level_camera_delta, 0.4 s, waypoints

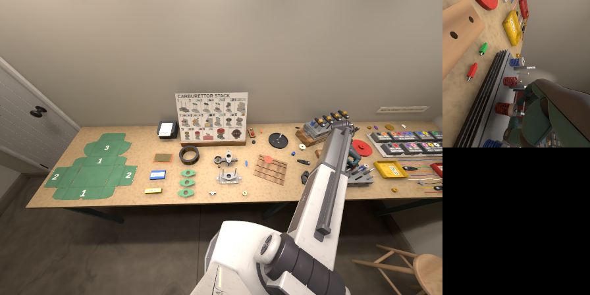R 682 738 383, -29 76 -58, 90 1 -44, 8, tips 18 27 104, 18 68 105, 7 34 77, -9 30 71, -18 31 63. Base. Camera 1678, 0 82 58, 100 0 0

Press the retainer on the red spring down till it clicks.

R500494501500500500504t500499500i499502500m499502508r500501504l501500506 B500500500
